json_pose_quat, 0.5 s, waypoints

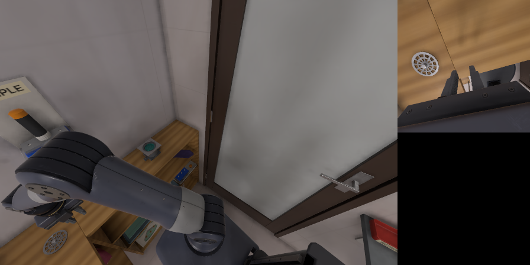R 457 338 74, 0 -1 -100, 14 -99 1, 28. Base. Camera -1 97 700, 50 -51 -70, -71 -70 0
{"arm": {"position": [0.457, 0.338, 0.074], "rotation": [0.006, 0.998, 0.070, 0.001], "gripper": 0.028}, "base": [0.000, 0.000, 0.000]}

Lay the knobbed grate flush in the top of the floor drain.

{"arm": {"position": [0.466, 0.453, 0.050], "rotation": [0.001, 0.998, 0.070, 0.001]}}
